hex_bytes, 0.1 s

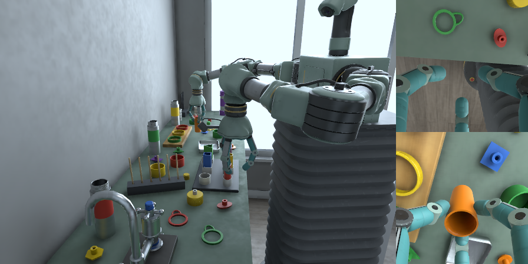R -9 434 1570, 0 100 0, 96 0 -29, 33, tips 0 -25 146, 21 12 146, -20 12 146. L 98 335 717, 0 100 -1, -45 0 89, 46, tips 0 31 146, 27 -16 146, -27 -16 146. Base. Camera 546, -1 31 95, 100 2 0

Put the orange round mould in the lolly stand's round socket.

7948296EA8077FC7D9DFE800800800800800800800800800800800800800800800ACC800800800800800800800800800800800800
